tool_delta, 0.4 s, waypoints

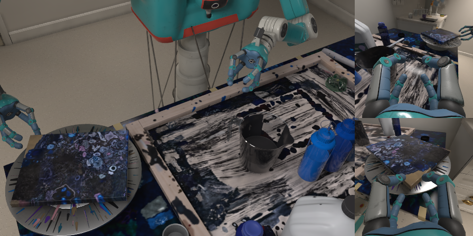R -394 694 598, 67 42 -61, -69 64 -33, 54, tips 0 -31 123, 31 0 123, 0 36 124, -39 0 124. L 166 630 738, -54 26 -80, -67 -71 21, 48, tips 0 31 123, 31 0 123, 0 -31 123, -30 0 123. Camera 799, 0 73 69, 100 0 0

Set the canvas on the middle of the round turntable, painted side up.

R517484461501502499494t500500500i500500500m500494499r508500499 L500500500499500501501t500500500i500500500m500500500r500500500
